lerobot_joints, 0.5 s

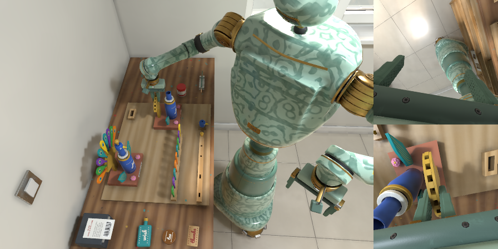R joints -28 43 29 105 87 -110 -15, 228 -528 162, 3 3 -100, 66 -75 0, 15. L joints 112 73 -110 138 126 -103 96, 291 288 386, 0 0 -100, 0 -100 0, 110. Torso joints 562. Base. Camera 709 253 1126, -39 -45 -80, -71 70 -5
{"right_j1.pos": -28.5, "right_j2.pos": 42.9, "right_j3.pos": 29.0, "right_j4.pos": 104.9, "right_j5.pos": 86.9, "right_j6.pos": -109.8, "right_j7.pos": -15.5, "right_grip.pos": 13, "left_j1.pos": 111.6, "left_j2.pos": 73.2, "left_j3.pos": -110.2, "left_j4.pos": 138.1, "left_j5.pos": 126.0, "left_j6.pos": -103.1, "left_j7.pos": 95.9, "left_grip.pos": 100, "t1.pos": 562.0, "forward.pos": 0.0, "left.pos": 0.0, "turn_left.pos": 0.0}

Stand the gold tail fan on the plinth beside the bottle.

{"right_j1.pos": -26.9, "right_j2.pos": 43.6, "right_j3.pos": 25.9, "right_j4.pos": 104.4, "right_j5.pos": 85.1, "right_j6.pos": -110.2, "right_j7.pos": -13.4, "right_grip.pos": 9, "left_j1.pos": 111.7, "left_j2.pos": 73.2, "left_j3.pos": -110.2, "left_j4.pos": 138.1, "left_j5.pos": 126.0, "left_j6.pos": -103.1, "left_j7.pos": 95.9, "left_grip.pos": 100, "t1.pos": 562.0, "forward.pos": 0.0, "left.pos": 0.0, "turn_left.pos": 0.0}
